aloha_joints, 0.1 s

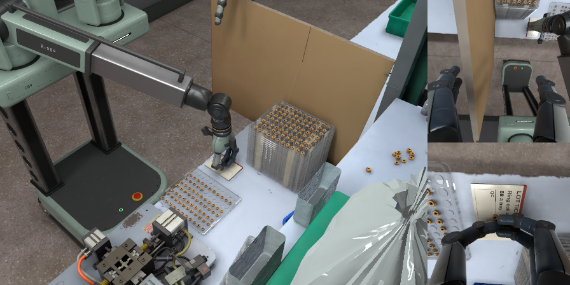R joints -25 74 265 -2 -69 -69, 672 112 10, 10 1 -100, -9 100 0, 0, tips 0 -8 128, 12 5 129, -12 3 129. L joints 18 115 128 0 -115 72, 523 323 425, 0 0 -100, 0 -100 0, 126, tips 0 75 145, 12 -74 147, -12 -74 147. Torso joints 678. Camera 1249 -600 1034, -47 53 -71, 75 66 -1
[0.313, 2.008, 0.128, 0.000, -2.009, 1.258, 1.00, 0.000, 0.075, 0.145, 0.012, -0.074, 0.147, -0.012, -0.074, 0.147, -0.438, 1.298, 0.265, -0.037, -1.204, -1.208, 0.00, 0.000, -0.008, 0.128, 0.012, 0.005, 0.129, -0.012, 0.003, 0.129, 0.678]

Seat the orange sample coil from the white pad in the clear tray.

[0.313, 2.008, 0.128, 0.000, -2.008, 1.258, 1.00, 0.000, 0.075, 0.145, 0.012, -0.074, 0.147, -0.012, -0.074, 0.147, -0.438, 1.297, 0.265, -0.037, -1.203, -1.208, 0.00, 0.000, -0.006, 0.127, 0.012, 0.005, 0.129, -0.012, 0.002, 0.129, 0.678]
